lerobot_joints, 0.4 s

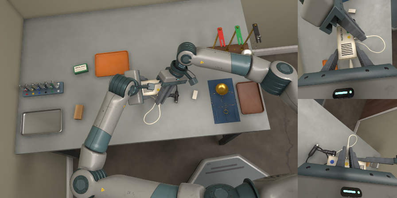R joints 74 -18 -76 55 -80 77 -131, 506 352 133, -39 47 -79, -18 80 57, 12. L joints 44 69 -35 113 -94 83 -58, 562 403 163, 26 -29 -92, -96 2 -27, 64. Torso joints 705. Camera 169 385 1227, 31 1 -95, -16 -99 -6
{"right_j1.pos": 74.2, "right_j2.pos": -17.8, "right_j3.pos": -76.5, "right_j4.pos": 54.6, "right_j5.pos": -80.2, "right_j6.pos": 76.6, "right_j7.pos": -130.6, "right_grip.pos": 10, "left_j1.pos": 44.0, "left_j2.pos": 69.5, "left_j3.pos": -34.7, "left_j4.pos": 113.1, "left_j5.pos": -94.5, "left_j6.pos": 83.5, "left_j7.pos": -58.1, "left_grip.pos": 50, "t1.pos": 705.1}

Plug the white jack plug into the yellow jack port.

{"right_j1.pos": 74.5, "right_j2.pos": -17.8, "right_j3.pos": -76.3, "right_j4.pos": 54.2, "right_j5.pos": -80.3, "right_j6.pos": 76.6, "right_j7.pos": -130.4, "right_grip.pos": 0, "left_j1.pos": 44.5, "left_j2.pos": 69.2, "left_j3.pos": -34.9, "left_j4.pos": 112.4, "left_j5.pos": -93.2, "left_j6.pos": 84.7, "left_j7.pos": -58.3, "left_grip.pos": 42, "t1.pos": 705.2}
